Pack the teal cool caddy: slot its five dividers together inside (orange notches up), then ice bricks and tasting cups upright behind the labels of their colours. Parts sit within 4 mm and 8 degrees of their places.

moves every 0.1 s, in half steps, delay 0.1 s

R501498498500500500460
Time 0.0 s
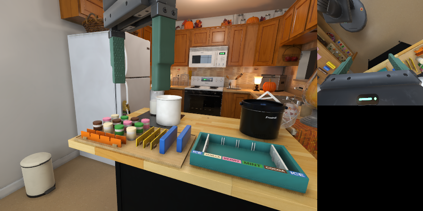C512 R491504307500600500440500580110e478471219

R504500495500498500460
R509500492500494500460
R520498488500488500460
R530498481500482500460
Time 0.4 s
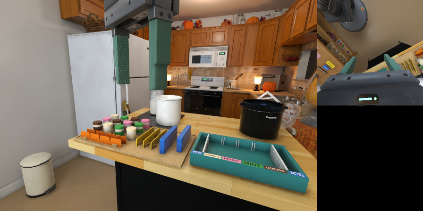C512 R493504306500600500436500577070e478471218

R541496474500476500460
R549496470500470500466
R553498468500466500500
R554498466500466500500
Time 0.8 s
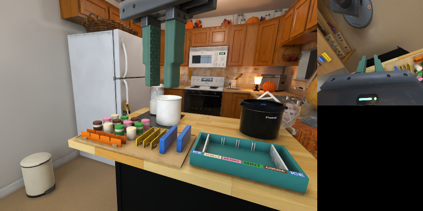C512 R502504301500600500423500564022e479470215

R549496470500468500500
R543498475500472500500
R530498481500480500500
R521498486501488498500
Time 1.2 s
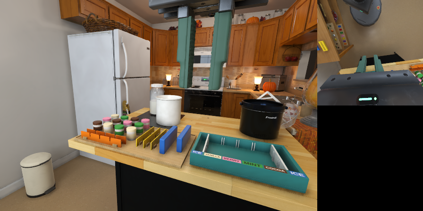C512 R512504295500600500410500543022e481470212

R511498493501494498500
hold
hold
hold
B501502500
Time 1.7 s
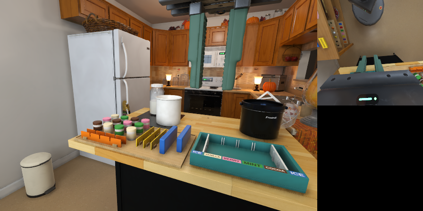C512 R514503294500600501409500541022e481470211

B503508500
B506516500
B510524500
B513532500
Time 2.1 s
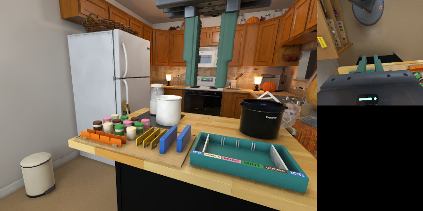C512 R512503300500600501409500541022e479470218

B515539500
B517545500
B520550500
R500500500 B522554500
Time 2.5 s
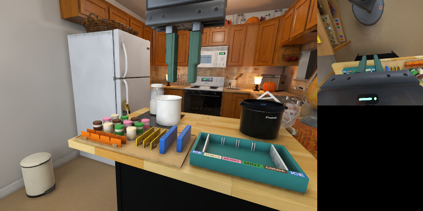C512 R507503321500600501409500541022e474470238

B523558500
B524561500
B525563500
B525564500
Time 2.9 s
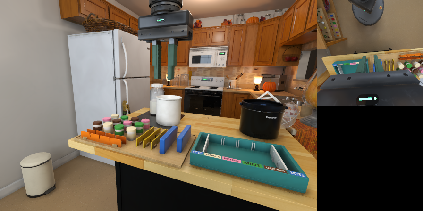C512 R500503349500600501409500541022e467470266

B525563500
B525562500
B524560500
B522557500
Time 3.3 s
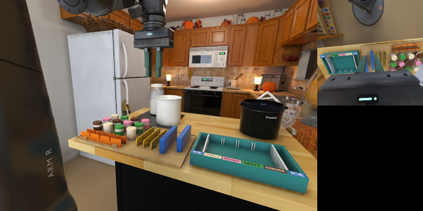C512 R494504379500600500409500541022e460470295

B520553501
B519548501
B517542500
B514535499
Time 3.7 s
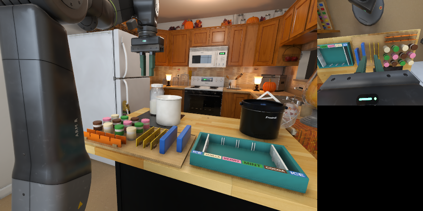C512 R488503399500600500409500541022e456470313

R501498496500500500500 B511529500
B508521500
B505513500
B503506500
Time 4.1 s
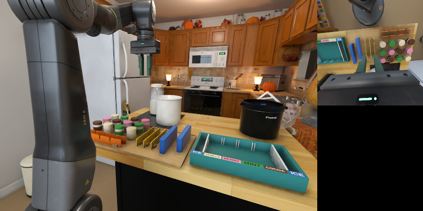C512 R485504412500600500409500541022e452470328

hold
hold
hold
hold
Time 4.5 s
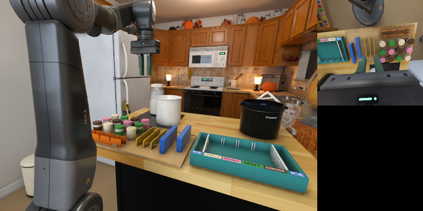C512 R485503412500600500409500541022e452470329

hold
R496494499500504500500
R489494501500510500500
R475508506500516500500
R461524510500524500500
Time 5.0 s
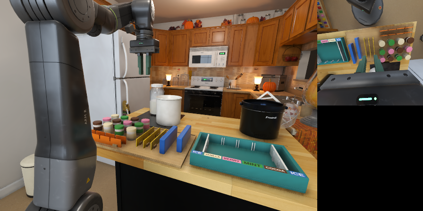C512 R483503412500600500411500546022e452470329

R453536511500530500500
R453544511500534500500
R456546511502538501500
R457546509502538501500
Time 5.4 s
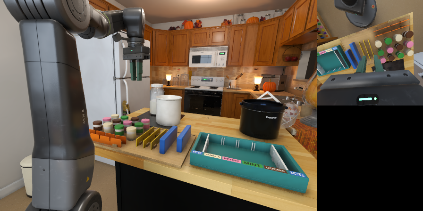C512 R475510415501600500422501563022e451470327

R460546509500536500500
R460544509500536500500
R461544510502536501500
R461544510502536501500
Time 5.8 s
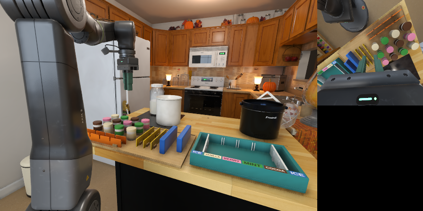C512 R464522418501600500446500584022e450469327

R463544509500538500500
R463544509500538500500
R464544510502536501500
R464544510502536501500
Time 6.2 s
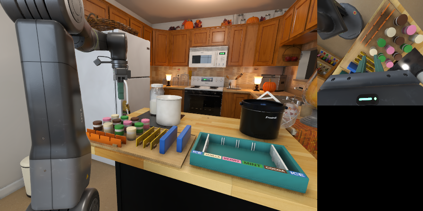C512 R455532420501600500472500596022e449470328

R463544509499536502500
R463546509499536502500
R461548510502538501500
R463550509502538501500
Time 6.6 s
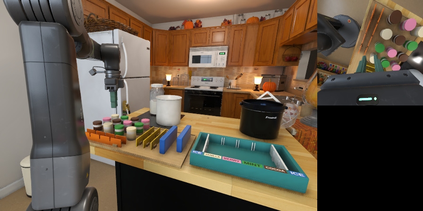C512 R447543423500600500500500600022e447470332

R463550509500536500500
R464552510500536500500
R468552508502532501500
R476548504502528501500
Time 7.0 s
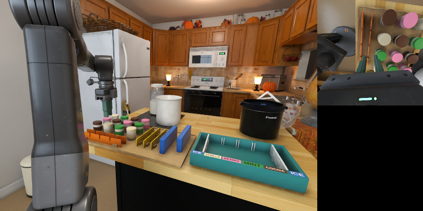C512 R439553425501600500525500597022e445471336

R486536502500520500500
R494522501500510500500
R500508500500504500500
hold
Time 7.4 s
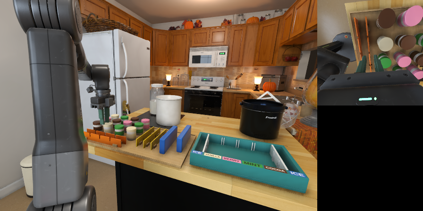C512 R435561426500600500540500592022e444471339

hold
R501500498
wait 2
R502498497
R504498495
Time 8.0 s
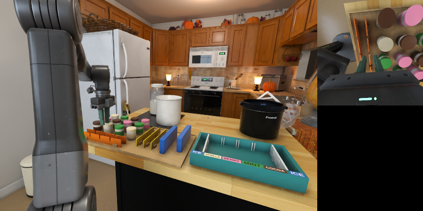C512 R435562426501600500540500592022e444472340

hold
hold
hold
R501512496
R502530491
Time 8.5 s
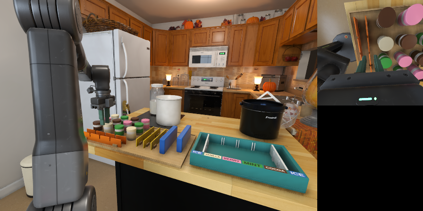C512 R436563426500600500540500592022e444471340

R502550491
R502564494
R501556498
R501536498
